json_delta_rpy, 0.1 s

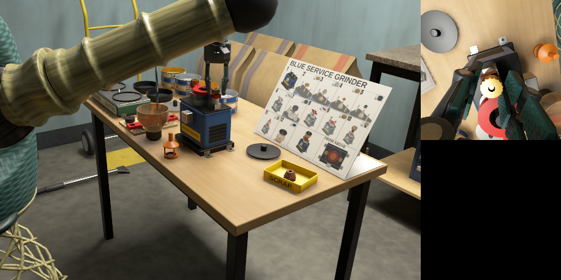R 732 -157 220, 0 0 -100, -73 69 0, 33. Base. Camera -153 -1059 611, 63 66 -41, 73 -68 2

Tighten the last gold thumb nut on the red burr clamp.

{"arm": {"position": {"x": -0.3, "y": 0.8, "z": 0.5}, "rotation": {"roll": 0.0, "pitch": 0.0, "yaw": -1.3}, "grip": 0.10}}
